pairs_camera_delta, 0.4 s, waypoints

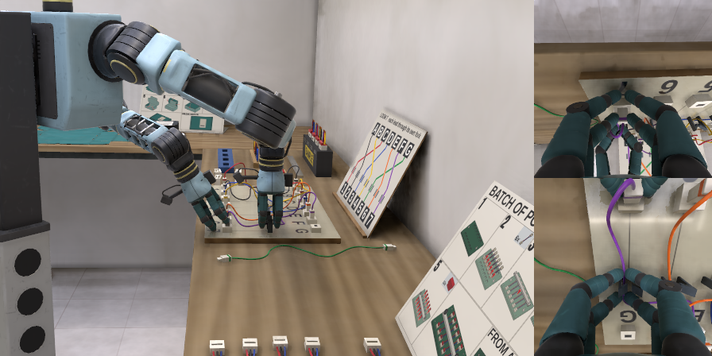R 6 108 1534, -3 97 24, -8 -24 97, 1, tips 18 -7 130, 19 10 130, -19 9 130, -19 -8 130. L -119 105 1532, 49 81 31, -9 -31 95, 3, tips 18 10 131, 19 -10 131, -19 -13 132, -19 13 131. Base. Camera 509, 3 -97 -24

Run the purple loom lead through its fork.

R: position x=+0 y=+0 z=+0 rotation rx=+0.0 ry=+0.0 rz=+0.1 grip=-1 thumb thumb_x=+0 thumb_y=+4 thumb_z=-1 index index_x=+0 index_y=-9 index_z=-4 middle middle_x=+0 middle_y=-7 middle_z=-3 ring ring_x=+0 ring_y=+7 ring_z=-3 | L: position x=+2 y=-2 z=+1 rotation rx=+0.0 ry=-0.5 rz=+1.1 grip=+1 thumb thumb_x=+0 thumb_y=+0 thumb_z=+0 index index_x=+0 index_y=+0 index_z=+0 middle middle_x=+0 middle_y=+37 middle_z=-24 ring ring_x=+0 ring_y=-37 ring_z=-24 | base forward=+0 left=+1 turn_left=+0.0
